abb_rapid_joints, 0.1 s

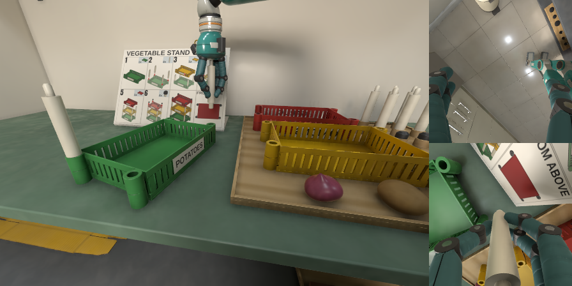R joints 91 72 -72 72 -84 92 -73, 553 -392 992, -1 -1 -100, 7 -100 1, 10, tips 0 -17 145, 12 13 146, -12 7 146. L joints 99 134 -74 115 -66 101 -84, 234 521 1116, 0 0 -100, 0 -100 0, 126, tips 0 75 145, 12 -74 147, -12 -74 147. Torso joints 467. Base. Head -42 24. Camera 176 -62 1051, 68 -61 -41, -67 -74 0
T_ROB_R: MoveAbsJ [91.1,71.6,-71.8,72.2,-83.5,91.8,-72.9], vmax, fine, tool0;
T_ROB_R: g_MoveTo 10.0;
T_ROB_R: Set_thumb [0.0,-17.0,144.5];
T_ROB_R: Set_index [11.5,13.0,145.9];
T_ROB_R: Set_middle [-11.5,7.3,145.8];
T_ROB_L: MoveAbsJ [99.0,134.1,-73.6,115.2,-65.8,100.8,-83.8], vmax, fine, tool0;
T_ROB_L: g_MoveTo 126.1;
T_ROB_L: Set_thumb [0.0,75.1,145.4];
T_ROB_L: Set_index [11.5,-74.0,146.6];
T_ROB_L: Set_middle [-11.5,-74.0,146.6];
Set_torso [467.0];
Set_base [0.0,0.0,0.0];
Set_head [-42.0,24.0];

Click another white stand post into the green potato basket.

T_ROB_R: MoveAbsJ [94.2,61.7,-72.4,64.0,-85.7,92.7,-71.0], vmax, fine, tool0;
T_ROB_R: g_MoveTo 0.0;
T_ROB_R: Set_thumb [0.0,4.7,134.6];
T_ROB_R: Set_index [11.5,-4.9,138.0];
T_ROB_R: Set_middle [-11.5,-7.7,138.8];
T_ROB_L: MoveAbsJ [99.1,134.1,-73.6,115.1,-65.7,100.8,-83.9], vmax, fine, tool0;
